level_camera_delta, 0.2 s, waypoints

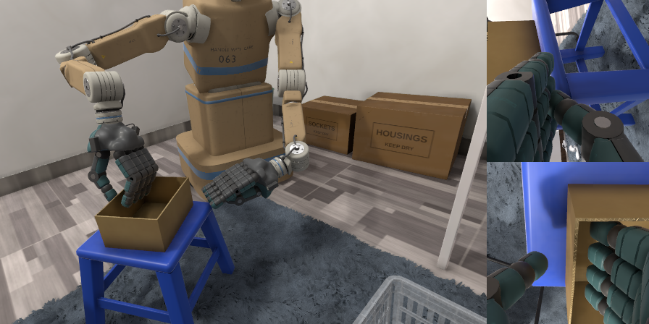R -336 376 657, 3 97 -23, 98 -7 -17, 44, tips 0 -37 180, 43 34 183, 14 34 183, -14 34 183, -43 34 183. L -96 462 730, -88 28 -37, 26 96 10, 0, tips 0 -15 179, 43 -26 197, 14 -26 197, -14 -26 197, -43 -26 197. Camera 739, -3 43 90, 100 7 0

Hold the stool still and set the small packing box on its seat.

R500478496502501503501t500500500i500500500m500500500r500500500l500500500 L500503501501500499500t500474480i500513498m500508499r500508499l500512498
